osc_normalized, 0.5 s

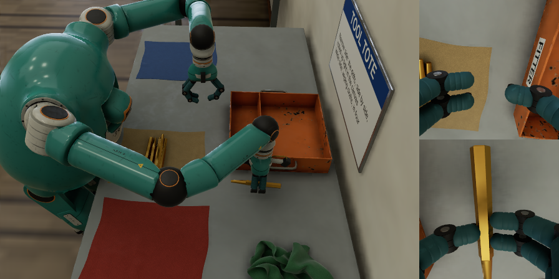R 586 -159 44, -1 -1 -100, -3 -100 1, 8, tips 0 -17 130, 12 9 131, -12 8 131. L 410 100 153, 0 0 -100, 100 9 0, 28, tips 0 24 130, 12 -22 131, -12 -22 131. Base. Camera 483 -935 1022, -4 70 -71, 100 5 0

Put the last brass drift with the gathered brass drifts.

[-0.204, -0.024, 0.009, -0.002, -0.003, 0.232, 1.00, 0.000, 0.000, 0.000, 0.000, 0.000, 0.000, 0.000, 0.000, 0.000, 0.000, 0.000, 0.000, 0.000, 0.000, 0.000, 0.55, 0.000, 0.000, 0.000, 0.000, 0.000, 0.000, 0.000, 0.000, 0.000, 0.000, 0.000, 0.000]
